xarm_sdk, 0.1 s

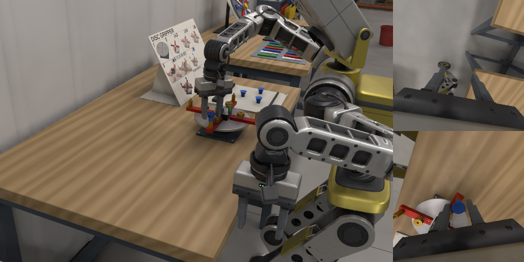R 398 28 119, 1 0 -100, 70 71 0, 39. L 107 548 162, 0 -1 -100, 100 1 0, 61. Base. Camera 12 1158 662, 32 -83 -45, -92 -38 5
right.set_servo_cartesian([397.9, 27.5, 119.1, 179.9, 0.5, 135.2])
right.set_gripper_position(299)
left.set_servo_cartesian([106.8, 547.9, 162.0, -179.8, 0.3, 90.5])
left.set_gripper_position(470)
base.move(0.0, 0.0, 0.0)

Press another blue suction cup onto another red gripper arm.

right.set_servo_cartesian([397.9, 26.8, 124.1, 179.9, 0.4, 135.2])
left.set_servo_cartesian([107.0, 547.8, 162.0, -179.8, 0.4, 90.5])
